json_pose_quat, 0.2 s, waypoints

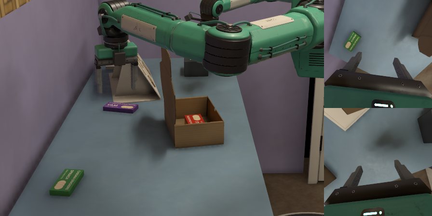R 517 -280 153, 18 0 -98, -1 -100 0, 87. L 597 438 261, 6 -3 -100, -81 -58 -3, 86. Base. Camera 48 1714 727, 29 -89 -36, -95 -30 -4
{"right": {"position": [0.517, -0.280, 0.153], "rotation": [0.001, -0.996, 0.005, -0.089], "gripper": 0.087}, "left": {"position": [0.597, 0.438, 0.261], "rotation": [0.002, -0.889, 0.457, -0.033], "gripper": 0.086}, "base": [0.000, 0.000, 0.000]}

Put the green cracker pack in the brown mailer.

{"right": {"position": [0.518, -0.280, 0.153]}, "left": {"position": [0.638, 0.479, 0.255], "rotation": [0.004, -0.856, 0.516, -0.027]}}
